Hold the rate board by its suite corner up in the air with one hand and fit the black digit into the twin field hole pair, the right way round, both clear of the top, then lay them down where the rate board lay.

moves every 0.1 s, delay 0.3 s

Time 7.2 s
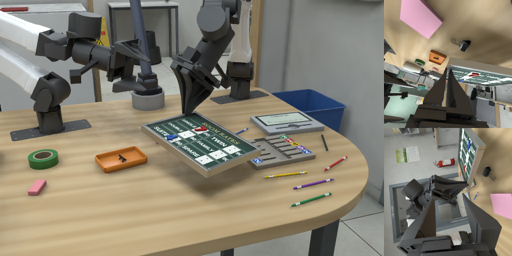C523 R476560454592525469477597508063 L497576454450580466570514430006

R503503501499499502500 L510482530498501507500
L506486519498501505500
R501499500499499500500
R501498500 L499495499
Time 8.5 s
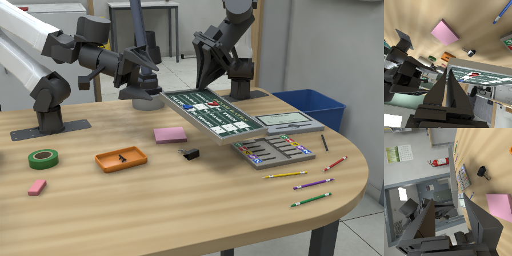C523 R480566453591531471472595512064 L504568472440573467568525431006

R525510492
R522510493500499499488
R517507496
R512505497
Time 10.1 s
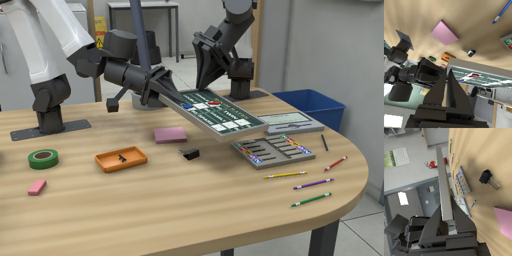C523 R494574447591532472472594518014 L504568472441574468568524431006

L498496497497501502506
hold
hold
L499496498499500500512
L500493498
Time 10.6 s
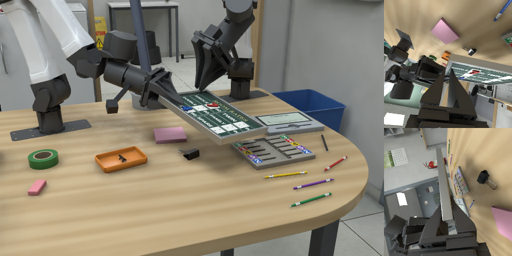C523 R494575448590533473471594518013 L504568472440573467567524430012

L500489497499501500506
L498487495499501499500
L496485492499502498500
R503493501498499498500 L494484489499502497500
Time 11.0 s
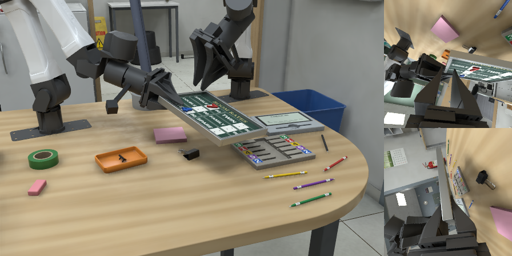C523 R494575448590534473470594518013 L504566471440572466567523430029

R504493504497499499500 L491483486499502497503
R505492506 L488483482499502497500
R506489508495500497500 L485484478499502496500
R507488509495500497500 L482486475498502495500
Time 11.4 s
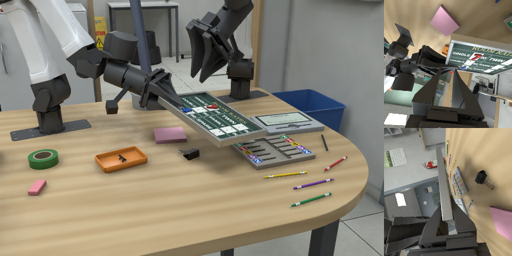C523 R494576448590535473469593518013 L502560468440573466566521428032

R508488512494499498500 L479489473498503495503
R508488514494499498500 L475493470498503495500
R507488516493499499500 L472499470499503495500
R507488517493499499500 L470505471499502495500
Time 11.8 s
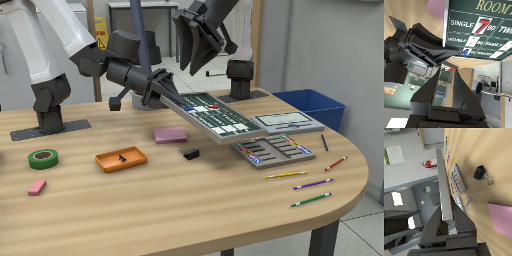C523 R495576452589536473467593515013 L496554459443575466565515425035

R507488517493499499500 L469512474499502495500
R507488517493500498500 L469518477498502495500
R506488517493500498500 L470524482499502495503
R505488518493500498500 L470528484499502496500
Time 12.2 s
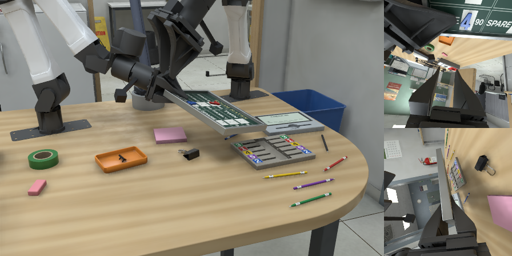C523 R496575459589537472464593509013 L485553448446577466563510423035

R505488518493499498500 L472531487498502497500
R503488518493499498500 L474534490498501497500
R502487519493499498500 L477535494498501497500
R502488519493500498500 L480536497
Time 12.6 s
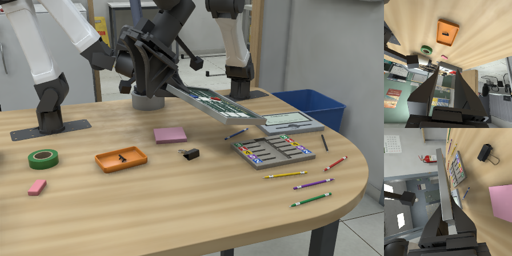C523 R497574466588537471462593501013 L473562441449580467560505420038

R501488519493500498500 L483536500499501498500
R500488518493500497500 L484537502
R500487518493500497500 L487535502
R500486519494500497500 L492529501500500499500
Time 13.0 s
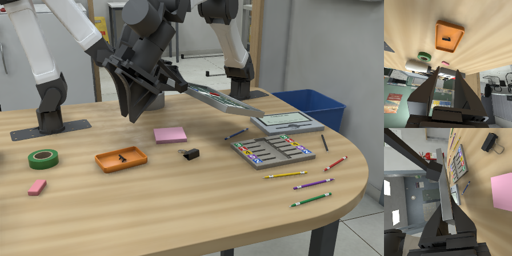C523 R497572473588535469461592493013 L465575439451580466559501419038

R500487515495500497500 L496521500
R500491508
hold
hold
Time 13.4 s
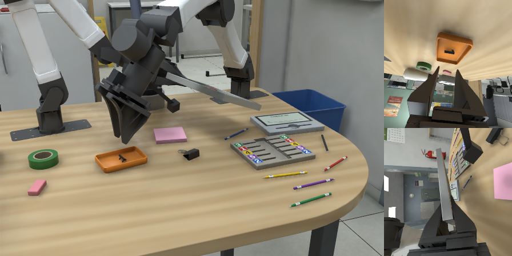C523 R496570480589533468461591486013 L461586440452581466558500419038

hold
R501493499
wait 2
L500508499500498499500
L500513500501497499500
L500515500501497498500
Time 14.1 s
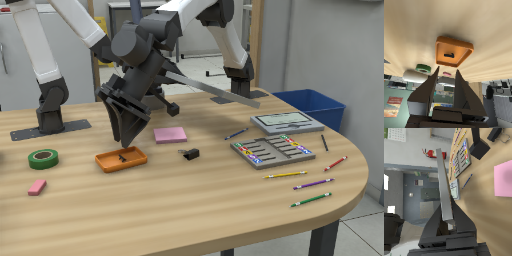C523 R496570482589533468461591484013 L461588440452581466558500418038

L500514500501498499500
L500513499501498499500
L500512500
L500510500
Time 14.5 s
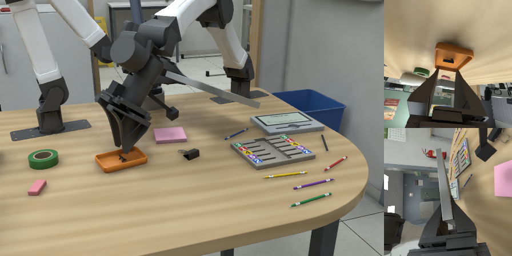C523 R496570482589533468461591484013 L461592440454582466560500420038

L499509499
L499506499
hold
hold
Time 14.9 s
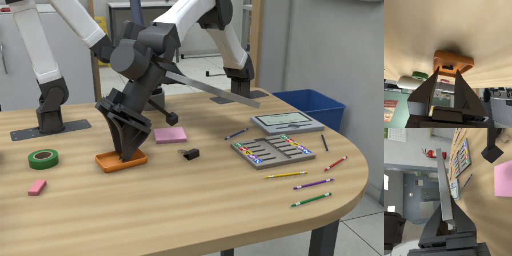C523 R496570482589533468461591484013 L461596441455583466561501421038

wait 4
L500502499500499500493
hold
hold
hold
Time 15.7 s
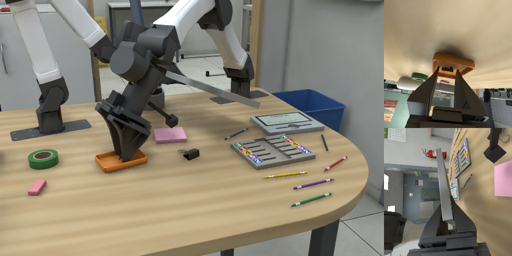C523 R496570482589533468461591484013 L461597440455583466561501421038

L500502500500500500495
hold
L500501500500500500494
L499501499
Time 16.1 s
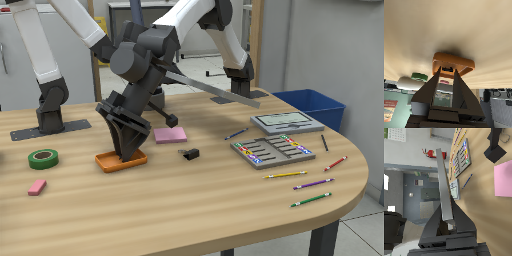C523 R496570482589533468461591484013 L461597440455583466561501421026

L499501499500500500493
hold
hold
hold
